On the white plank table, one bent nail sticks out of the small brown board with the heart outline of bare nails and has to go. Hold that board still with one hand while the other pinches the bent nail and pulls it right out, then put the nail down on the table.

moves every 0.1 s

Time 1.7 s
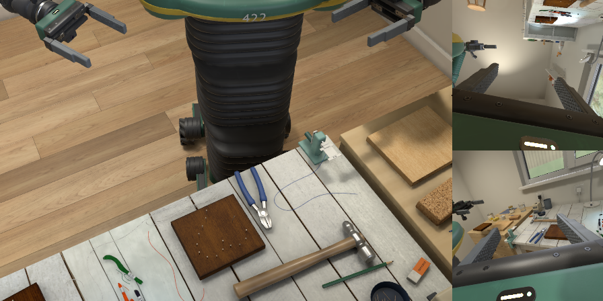C553 R436685464584507446446506416110e401612531 L569681472414507449549485414110e614600515

R500499501500500500492 L500499501500500500493
R505501495501501501500 L496502495498501498500
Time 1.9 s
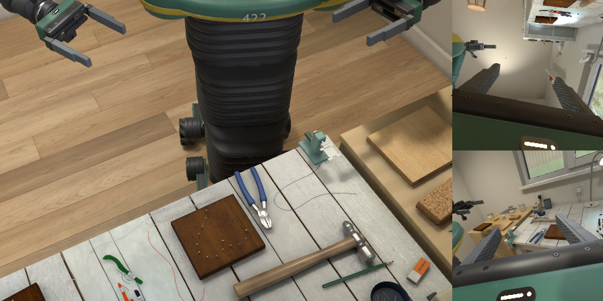C553 R436685464584507446445506416102e401612531 L568681471414507449549484414103e614600515

R513505486503503503482 L490507486496503494486
R523510475505505506500 L482513475493505489500
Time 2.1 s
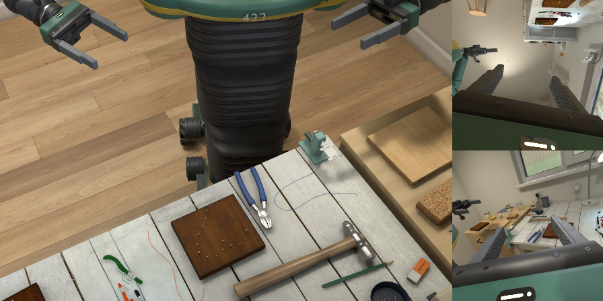C553 R440687460582511444443507418088e402611530 L565684468413510452545478414091e614600513

R529515466507506508485 L475518466491506485487
R533518461508507508500 L472521461490507482500
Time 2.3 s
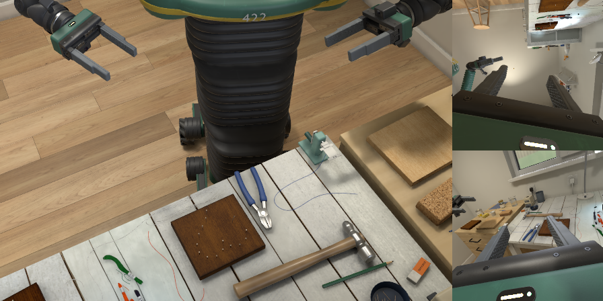C553 R446691452579519441439508421074e404609526 L560688460412517455538467413078e612601509

R533519460508508509485 L471522460489507482488
R533519461508508509500 L471523461488507482500
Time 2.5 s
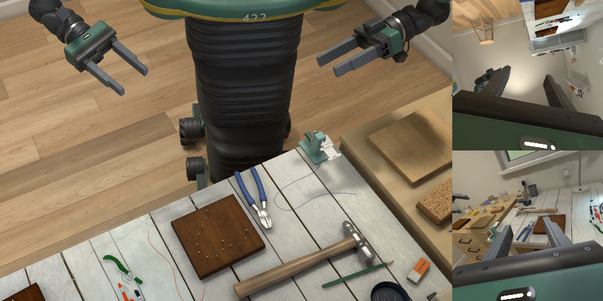C553 R453695443574527438434508425059e405607522 L553693451412524459528456415066e609601503

R533519462508508509486 L472523461489506482487
R533519462509509509500 L472523461489506481500
